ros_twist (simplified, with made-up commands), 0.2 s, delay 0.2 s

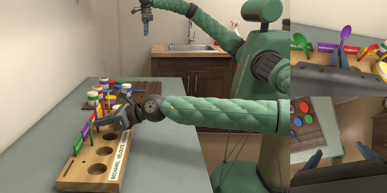R 703 -231 294, 0 0 -100, 0 -100 0, 110. L 812 633 70, 93 -15 -33, -16 -99 1, 7. Base. Camera 595 1368 429, 7 -94 -34, -100 -7 -1

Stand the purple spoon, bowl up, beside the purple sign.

right_twist: {linear: {x: 0.000, y: 0.000, z: 0.000}, angular: {x: 0.00, y: 0.00, z: 0.00}}
right_gripper: {position: 0.110}
left_twist: {linear: {x: -0.003, y: 0.007, z: -0.001}, angular: {x: 0.00, y: 0.00, z: -0.36}}
left_gripper: {position: 0.000}
cmd_vel: {linear: {x: 0.000, y: 0.000}, angular: {z: 0.00}}
